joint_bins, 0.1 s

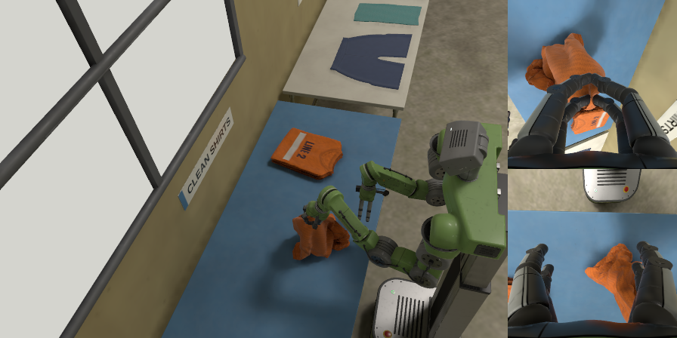R joints -8 -59 96 81 105 165 23, 353 -162 1018, 0 0 -100, 0 100 0, 126, tips 18 -74 147, 18 74 147, -18 74 147, -18 -74 147. L joints -16 2 70 67 118 152 -46, 569 49 1149, 40 -14 -91, 92 3 40, 0, tips 18 3 146, 18 -6 148, -18 -7 145, -18 7 146. Torso joints 769. Base. Camera 280 1030 2710, 30 -58 -76, -94 -31 -13

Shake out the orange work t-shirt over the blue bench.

128 128 128 128 128 128 128 255 128 128 128 128 128 128 128 128 128 128 128 128 128 128 128 128 128 128 128 0 128 128 128 128 128 128 128 128 128 128 128 128 128 128 128 128
